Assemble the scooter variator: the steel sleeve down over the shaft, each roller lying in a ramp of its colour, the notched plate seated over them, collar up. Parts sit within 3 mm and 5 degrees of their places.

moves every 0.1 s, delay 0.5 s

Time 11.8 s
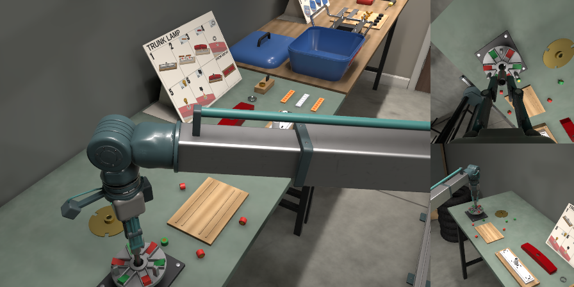C537 R460645367500600500451500587019e485590367

R500518500
R500520500
R500521500
R500522500
R500521500
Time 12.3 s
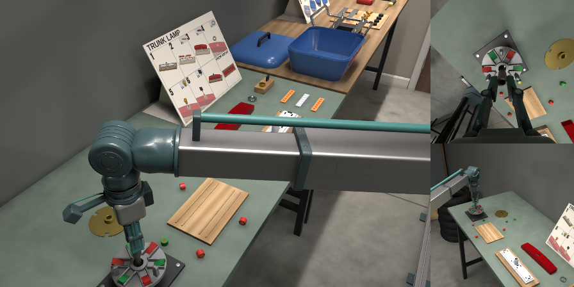C537 R460649367500600500451500587019e485593367

R500519500
R500514500
R500510500
hold
hold
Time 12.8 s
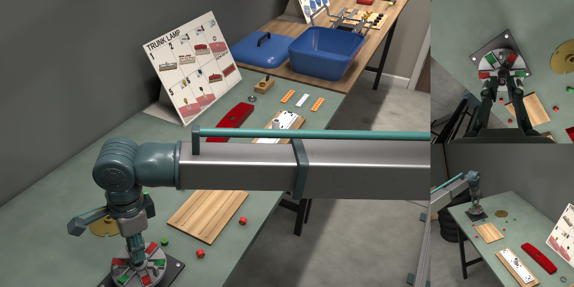C537 R460658367500600500451500587019e485601367

hold
R500501500500500500515
R500501500500500500509
hold
hold
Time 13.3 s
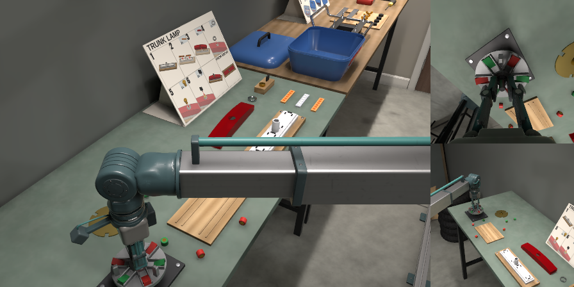C537 R460661367500600500451500587019e485604367

hold
hold
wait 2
R500494500
R500487500
R500478501
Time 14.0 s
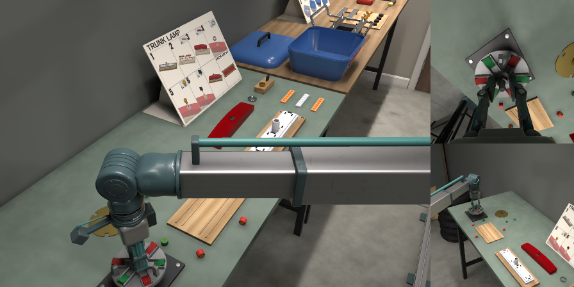C537 R460661367500600500451500587028e485605367

R500474503
R497479511500498500500
R494487523500495500500
R489495541500491500500
R484498558500488500504
R481500570500486500500
R479500576500485500500
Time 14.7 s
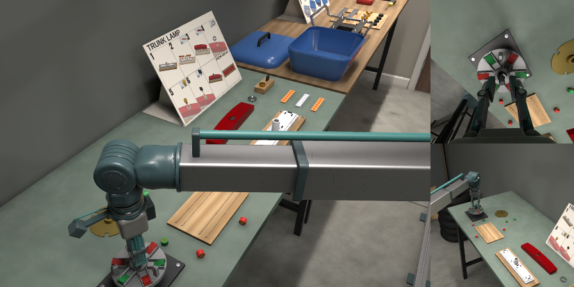C537 R460655367500600500450500587028e485598368

R479500578500484500500
R479501579500484500500
R479506579500483500500
R479514579500484500500
R480526578501484501500
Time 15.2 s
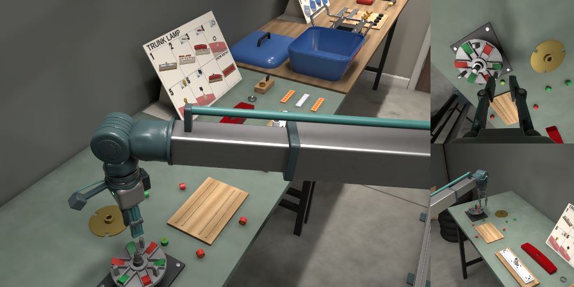C537 R454652387500600500438500579029e478597388

R481535573501485501500
R485533557501488500500
R489526540500492500500
R493519527500495500500
R496512517
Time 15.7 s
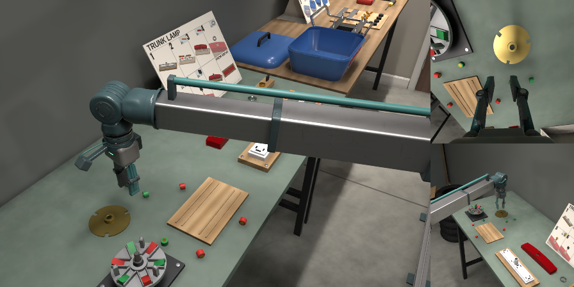C537 R445655419500600499422501563032e468600417

R498507510501498500500
hold
hold
hold
hold
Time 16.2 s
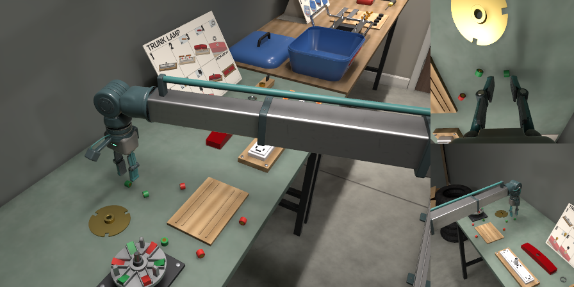C537 R439666439500600499414500551032e463609433

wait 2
R499505500
R499510500500499500500
R499515500500498500500
R499516500
R499513500
R499509500
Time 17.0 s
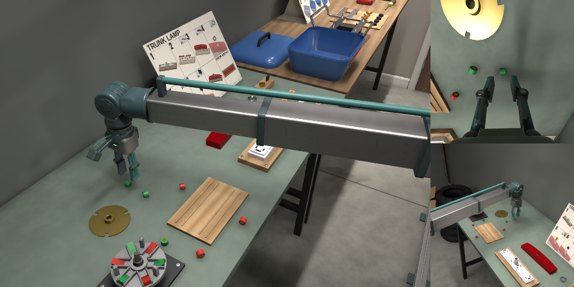C537 R439668441500600500413500550032e462610433

hold
hold
R500501500500500500475
hold
hold
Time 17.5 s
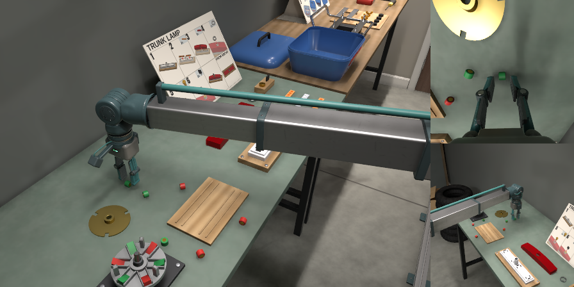C537 R438673441500600500412500548032e462615433

hold
hold
hold
hold
hold
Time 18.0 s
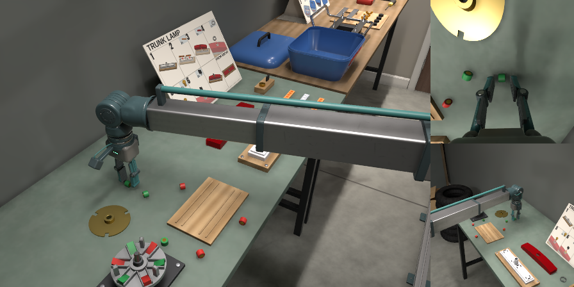C537 R438674441500600500412500548024e462616433

R500492500
R501483498
R502467491
R505454480
R508447463
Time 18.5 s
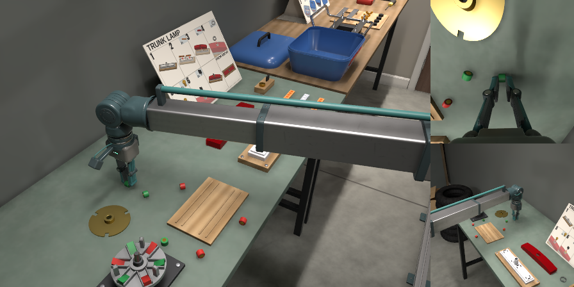C537 R438674441500600500412500548013e462616433

R512448446
R515460432
R517475425500501500500
R518488422
R518495421
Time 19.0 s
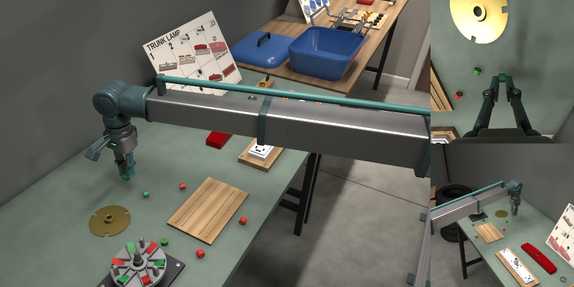C537 R439661435500600500412500548013e463604428

R518498420
R518499420499501500500
R517500420
R517500421
R516501428
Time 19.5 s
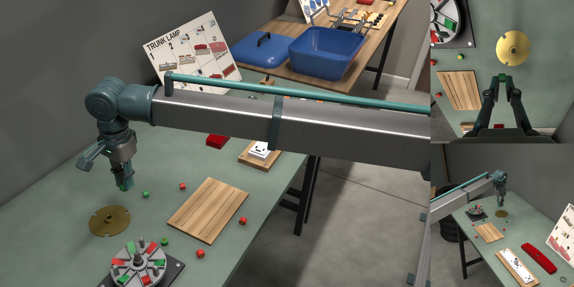C537 R447650406500600501413500549013e471594401

R514502439
R510505457
R506506474
R502505487
hold
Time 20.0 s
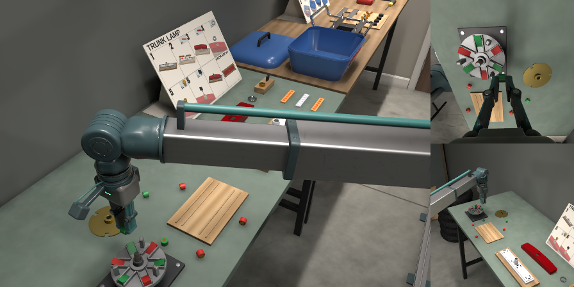C537 R454650373500600500413500550013e479594373

hold
hold
hold
hold
hold
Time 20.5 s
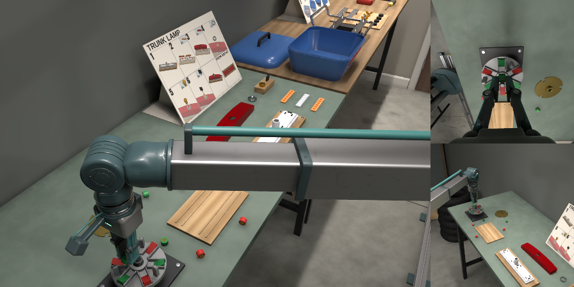C537 R457652362500600500413500550013e482596363

hold
R500506500
R500512500
R500517500
R500520500
R500519500
R500516500
R500511501
R500508501
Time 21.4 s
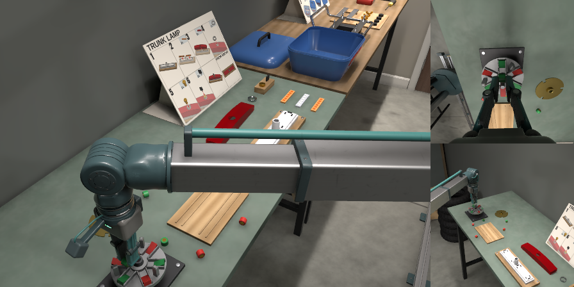C537 R457654362500600500413500550013e482599363

hold
hold
hold
hold
R500500500500501500514
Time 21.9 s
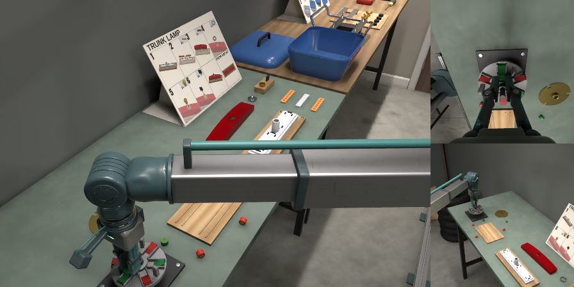C537 R457661362500600500413500550013e482604363

R500500499500500500503
hold
R500500500500500500500
hold
hold
hold
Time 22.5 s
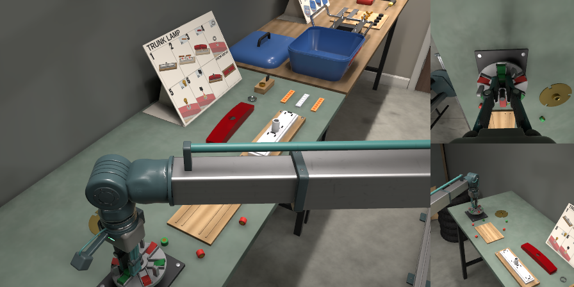C537 R457661362500600500413500550016e482604363

hold
R500494500
R500486500
R501478500500501500500
R501474501501503499500
R502479505503510498500
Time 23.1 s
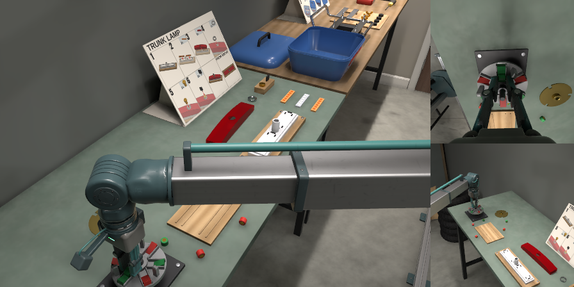C537 R457661362500600500413500550016e482604363

R503487509506519496500
R506495515508530493500
R508499519510539489518
R509499522510545487500
R510500523509548485500
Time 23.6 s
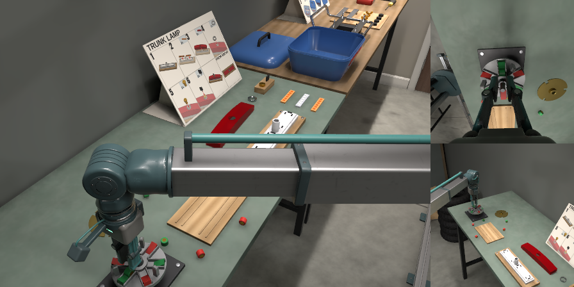C537 R457654362501600501415500553016e482598363

R510500524507549483500
R511500523505549482500
R510500522502549482500
R509500518500542485500
R505500512499527491500
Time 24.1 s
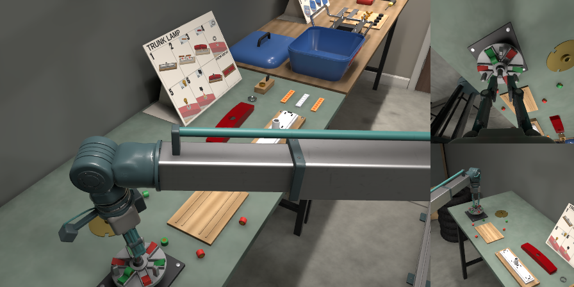C537 R460652370518598509454501589030e475597365

hold
hold
hold
hold
R501500502501505502500
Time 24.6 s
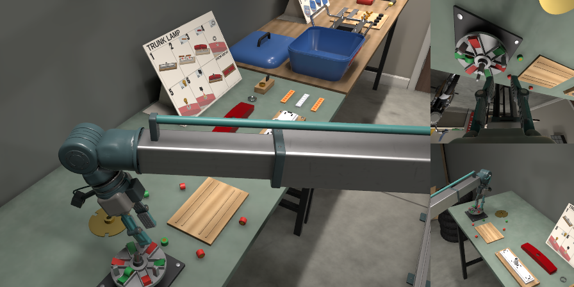C537 R464653378540591493515501599034e466601380

R502499504501511504500
R504499509501521502500
R505499514500531499500
R506500518497540495500
R508500519494545491500
R509503520488548487500
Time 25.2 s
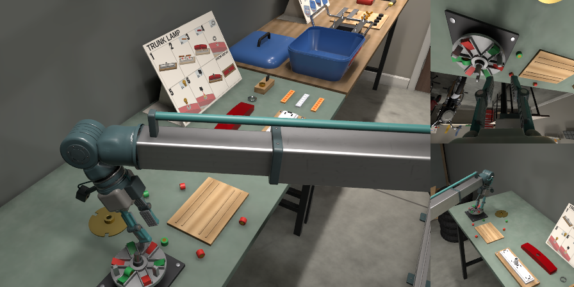C537 R464653379540591491521500598034e467601383

R509507519482548485500
R507518519476546485500
R506529517474543486500
R504536514478534490500
R503537510485524494500
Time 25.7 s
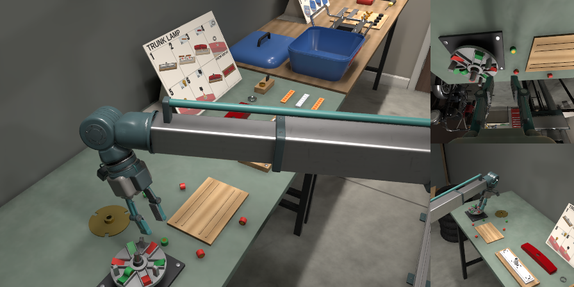C537 R466652385535589470565501576034e472603401

R502529506493514498500
R501519503
hold
R500504500
R500502500500500500500
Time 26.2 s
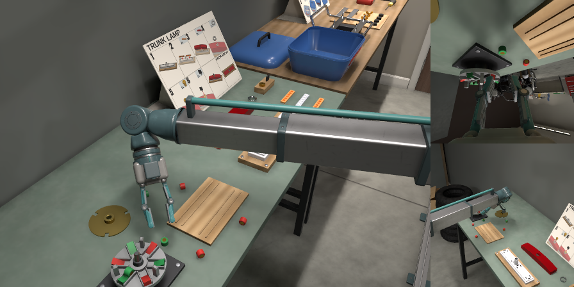C537 R469662392520567429596500527034e483624426

hold
hold
hold
hold
hold
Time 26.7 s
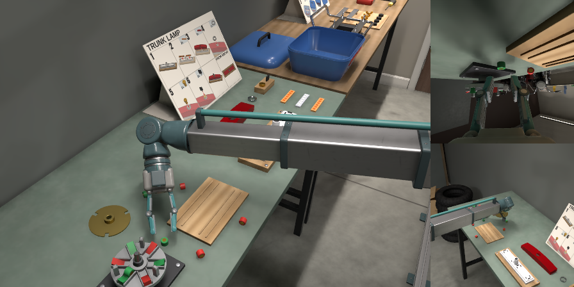C537 R469668393514564425598500518034e485629428

hold
R500505499
R500510499
R500515499
R499517500
R499514500
R499510500
R500506500
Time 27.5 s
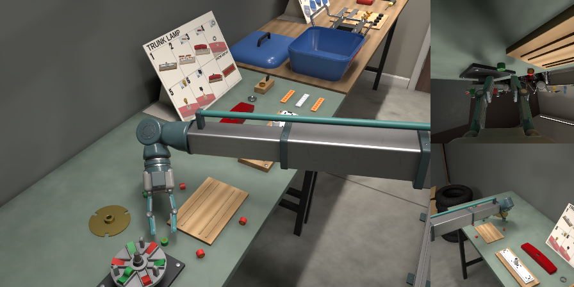C537 R469670392514564425598500518034e485630428

hold
hold
R500500500500500500474
hold
hold
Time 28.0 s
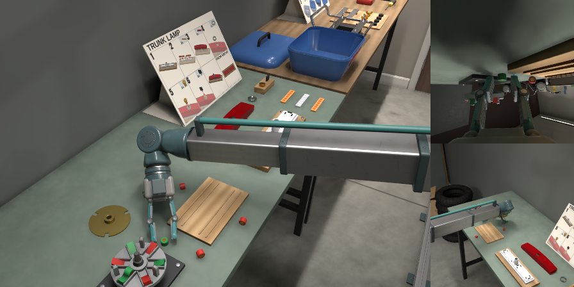C537 R469675392514564425598500518034e485635428

hold
hold
hold
hold
hold
hold
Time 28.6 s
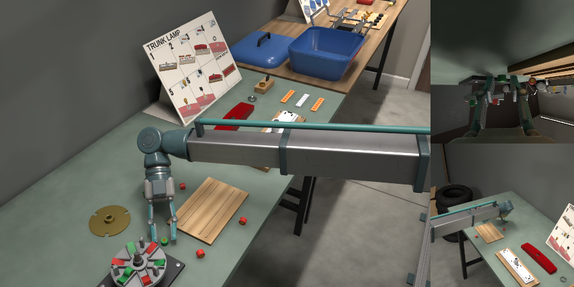C537 R469675392514564425598500518022e485635428

hold
R500496500
R500492500501499500500
R501490500505495501500
R502491500510489503500
R503494500518480506500
R504498500524472509500
